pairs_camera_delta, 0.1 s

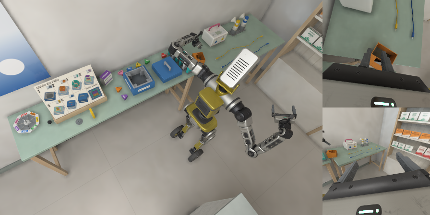R 844 -3 1340, 26 -80 54, 93 6 -36, 110. L 373 -599 1900, 44 14 89, 52 77 -38, 28. Base. Camera 1509, 8 -48 -87

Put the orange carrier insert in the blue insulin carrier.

R: position x=+0 y=+0 z=+0 | L: position x=+1 y=+0 z=+7 rotation rx=-0.7 ry=+4.3 rz=+7.9
